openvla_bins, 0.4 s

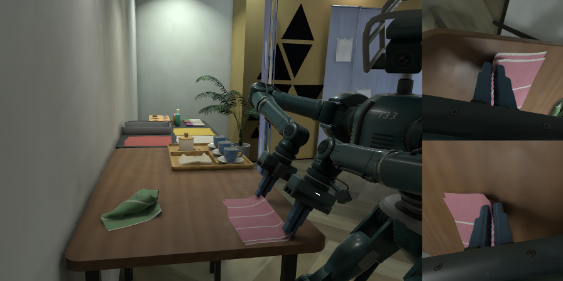R 152 163 991, -49 87 11, 85 45 26, 6. L 189 211 779, -48 87 9, -86 -44 -25, 5. Base. Camera 1185, 2 -98 -21

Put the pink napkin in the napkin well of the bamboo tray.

126 128 128 128 128 128 63 126 127 128 128 128 128 63 128 128 128
